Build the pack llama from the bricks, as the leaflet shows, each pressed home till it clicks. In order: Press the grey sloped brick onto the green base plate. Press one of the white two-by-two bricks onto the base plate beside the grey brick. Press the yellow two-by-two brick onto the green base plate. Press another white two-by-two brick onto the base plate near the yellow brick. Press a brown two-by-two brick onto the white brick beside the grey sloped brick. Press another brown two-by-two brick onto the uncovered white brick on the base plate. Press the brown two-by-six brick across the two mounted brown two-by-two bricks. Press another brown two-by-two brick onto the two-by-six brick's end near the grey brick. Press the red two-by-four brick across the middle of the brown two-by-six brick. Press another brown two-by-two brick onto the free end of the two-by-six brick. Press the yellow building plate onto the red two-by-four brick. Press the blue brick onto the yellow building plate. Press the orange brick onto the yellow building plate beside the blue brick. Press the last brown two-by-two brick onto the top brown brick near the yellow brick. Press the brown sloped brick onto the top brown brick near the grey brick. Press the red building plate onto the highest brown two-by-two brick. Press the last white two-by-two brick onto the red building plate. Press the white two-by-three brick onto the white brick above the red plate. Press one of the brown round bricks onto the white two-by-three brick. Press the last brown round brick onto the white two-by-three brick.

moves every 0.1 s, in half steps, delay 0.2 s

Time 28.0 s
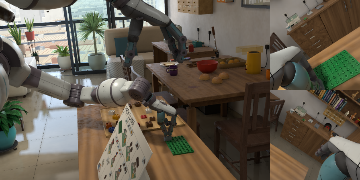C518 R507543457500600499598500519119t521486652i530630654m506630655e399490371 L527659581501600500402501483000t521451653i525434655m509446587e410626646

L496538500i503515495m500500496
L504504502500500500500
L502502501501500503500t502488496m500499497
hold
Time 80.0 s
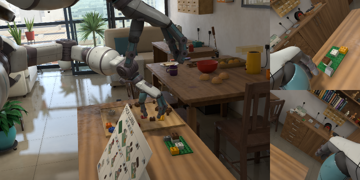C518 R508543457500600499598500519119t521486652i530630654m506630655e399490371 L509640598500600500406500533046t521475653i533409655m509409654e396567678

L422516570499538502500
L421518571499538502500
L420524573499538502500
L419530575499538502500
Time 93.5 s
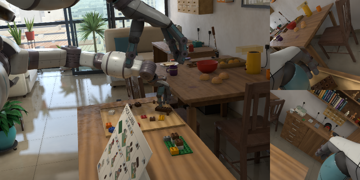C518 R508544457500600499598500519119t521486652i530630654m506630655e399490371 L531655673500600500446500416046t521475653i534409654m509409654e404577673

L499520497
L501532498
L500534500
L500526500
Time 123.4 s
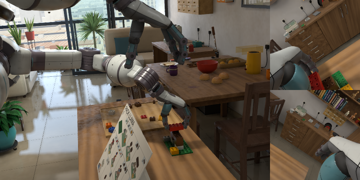C518 R508544457500600499598500519119t521486652i530630654m506630655e399490371 L535643566501600501401501485058t522482653i534404655m509404655e434578649

L500512500
L500512500
L503512503
L503512503
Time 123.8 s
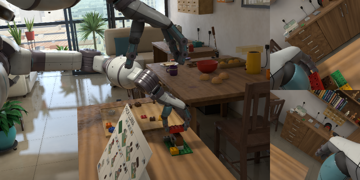C518 R508544457500600499598500519119t521486652i530630654m506630655e399490371 L535646565501600501401501485058t522482653i534404655m509404655e434580649

L503512503
L503510503
L501512503e500498500
L497514501
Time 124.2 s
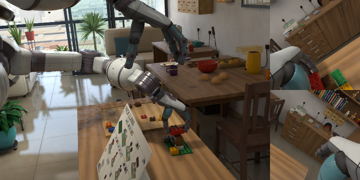C518 R508544457500600499598500519119t521486652i530630654m506630655e399490371 L536648566501600501401501485058t522482653i533404655m509404655e433581649

L497520501t501472495
L497524501
L497522501
L497526501
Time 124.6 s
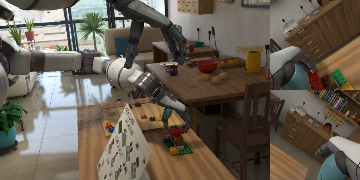C518 R508544457500600499598500519119t521486652i530630654m506630655e399490371 L536649566501600501401501485058t522482653i534404655m509404655e433581649

L497528501
L502502501
hold
hold
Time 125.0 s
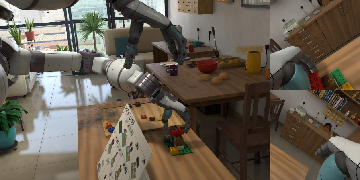C518 R507544457500600499598500519119t521486652i530630654m506630655e399490371 L536649566502600501401502484058t521482653i533404655m509404655e433581649

hold
R500500500
hold
Lt501486498i500507499m500507498
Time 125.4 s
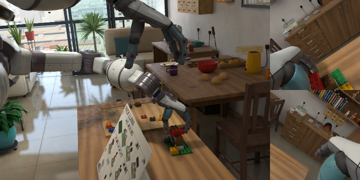C518 R508544457500600499598500519119t521486652i530630654m506630655e399490371 L536649566501600501401501484058t521482653i533404655m509404655e433581649

L497502501t500499500i500500501m500501500
Lt500501500i500499500m500499500
hold
L500502500t500501500i500499500m500499500
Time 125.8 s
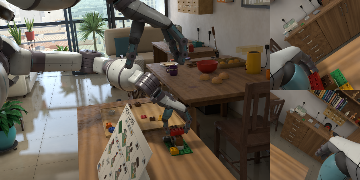C518 R508544457500600499598500519119t521486652i530630654m506630655e399490371 L536649566501600501401501484059t521483653i534403655m509403655e433581649

L500500500i500499500
L500490500t500504500i500495500m500495500
L500476500t500507500i500493500m500491500
L500464500499500502500t500505500m500493500
L500464500t500502500m500497500
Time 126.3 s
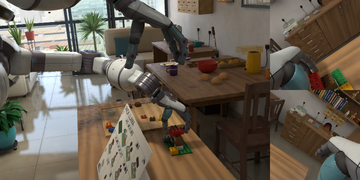C518 R508544457500600499598500519119t521486652i530630654m506630655e399490371 L535649566501600501401501485065t521485653i534400655m509401655e433581649

L500474500
Lt500499500m500501500
L502498501499500502500
L502500501e502492501
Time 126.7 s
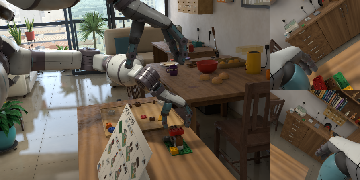C518 R508544457500600499598500519119t521486652i530630654m506630655e399490371 L535642566500600501401500485076t521490653i534395655m509394655e433578650

hold
hold
hold
Lt500501500i499499500m500501499
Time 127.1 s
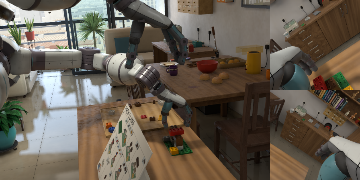C518 R508544457500600499598500519119t521486652i530630654m506630655e399490371 L535642566499600500401499485074t521489653i534395655m509395655e434577650

Lt500506501i497493501m499515495
Lt500514501i493485501m498536477
Lt501517500i491480498m498543456
Lt501517498i493488498m500533452
Li494492497m501514468
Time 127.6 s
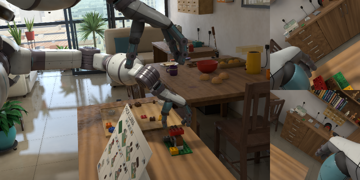C518 R508544457500600499598500519119t521486652i530630654m506630655e399490371 L535642566499600500401499485076t521496654i530386656m508414647e434577650

Lt500506498m501504484
Li499498499m501500492
Li500499500
Lt499498501i500502501m500500498
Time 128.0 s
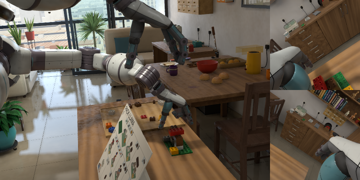C518 R508544457500600499598500519119t521486652i530630654m506630655e399490371 L535642566499600500401500485084t522513652i522372653m508446598e434577650

L499494502t500491502i500511502
L497484505t500487502
L493472525500498500500t500487501i500509501
L485466551500496500500t500489500i500507500
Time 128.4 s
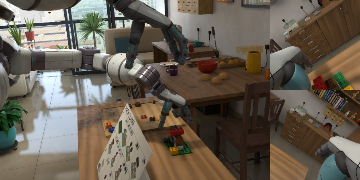C518 R508544457500600499598500519119t521486652i530630654m506630655e399490371 L535641566499600500401499485081t521511653i522375654m508445593e434577650

L477470578500494500500t500491500i500509500e450480552
L469478596500494500500t500491500i500510500e437478559
L468484607500494500500t500490500i500510500e430482560
L468492607500494500500t500491500i500510500e427490559
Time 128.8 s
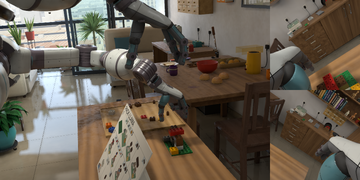C518 R508544457500600499598500519119t521486652i530630654m506630655e399490371 L533635576500600500402500482058t522495654i522388655m508445593e428574656

L468498607500492500500t500492500i500510500e426492554
L467500606499492502500t500492500i500511500e426490550
L468500607499492502500t499491500i500511500e426490545
L469504605500492500500t500491500i500506500e429492540
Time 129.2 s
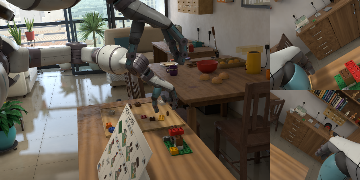C518 R508544457500600499598500519119t521486652i530630654m506630655e399490371 L526633598500600500403500477041t522484654i522401655m508445593e413571668

L467508606500492500500t500492500i501506500e428494537
L467508606500492500500t500498499i501506499m500500499e429494533
L468510607500490500500t501490497i502515497m500500497e431494530
L469512605500492500500t500498500i500501500m500501500e433492526
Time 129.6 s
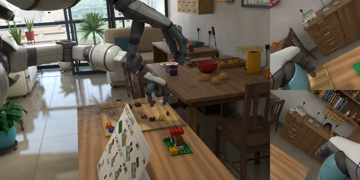C518 R508544457500600499598500519119t521486652i530630654m506630655e399490371 L519634620500600500404500472025t521474654i522411655m508445593e397569677

L469514605500492500500t500495500i500503500m500501500
L467516606502492501500t500503501i499493501m500500502
L467518606502490501500
L469516605500492500500
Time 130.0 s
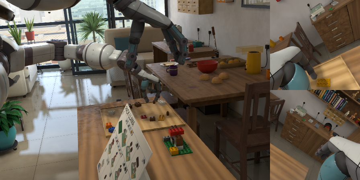C518 R508544457500600499598500519119t521486652i530630654m506630655e399490371 L513636639500600499406500467016t522469653i523418654m508446592e383568683

L469518605500492500500t500501500e448490513
L469520605500492500500e451490510
L469522605501492498500e456492508
L467526604500492500500
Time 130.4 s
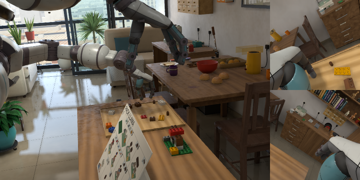C518 R508544457500600499598500519119t521486652i530630654m506630655e399490371 L505640664500600500408500461021t522470653i523413654m508446593e371567686

L468532602500492500500
L472530599501494498500
R500500500 L473534587501496498500
L477536569500496500500
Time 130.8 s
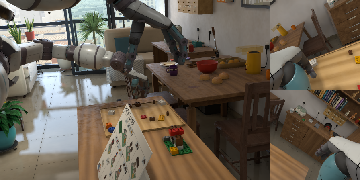C518 R508544457500600499598500519119t521486652i530630654m506630655e399490371 L499645686500600499410500455021t522470653i523413654m508446593e363566687

L485532546
L493526525
L498516508
L499508502
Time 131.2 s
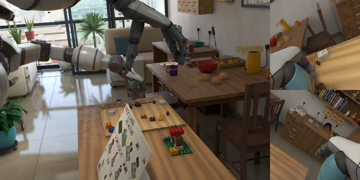C518 R508544457500600499598500519119t521486652i530630654m506630655e399490371 L494652701500600499412500453021t522470653i523413654m508446593e359568688

hold
hold
L498508499
L498518499502498501500
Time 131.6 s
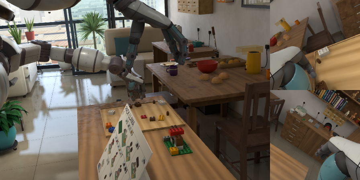C518 R508544457500600499598500519119t521486652i530630654m506630655e399490371 L494654702500600499412500453021t522470653i523413654m508446593e359568688

L498530499
L501534498
L500530500
L500520500
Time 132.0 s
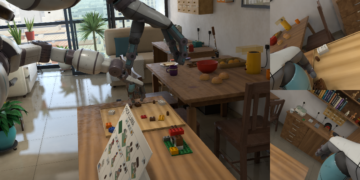C518 R508544457500600499598500519119t521486652i530630654m506630655e399490371 L493658702500600500412500452021t522470653i523413654m508446593e360569688

L500510500
hold
hold
hold
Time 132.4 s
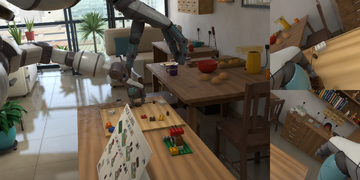C518 R508544457500600499598500519119t521486652i530630654m506630655e399490371 L493662702500600500412500452021t522470653i523413654m508446593e361571687

L500498500t500497500i500502500
Lt499495500i500504500
L502498501
Lt500496500i500504500
Lt500501500i500499500
Lt501494499i501506499m500500498
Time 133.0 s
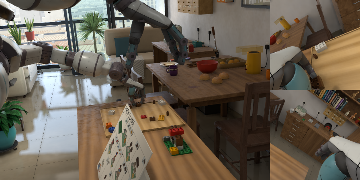C518 R508544457500600499598500519119t521486652i530630654m506630655e399490371 L493662702500600500412500452016t521467653i523416655m508446593e361571687

Lt501487497i502513497m500501496
Lt502482495i503518495
L498498499m500500496
L498486499t502482495i502518495m500500496e499486502
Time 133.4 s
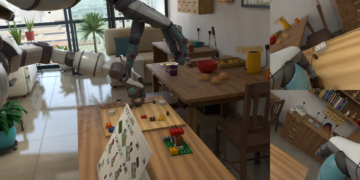C518 R508544457500600499598500519119t521486652i530630654m506630655e399490371 L493662702500600500412500452014t521466653i523417655m508446592e361571687

L503472495m500500496e495486502
L509454471500502500500m500500496e497488501
L515448443500504500500m500500496e502490501
L524444419500506500500
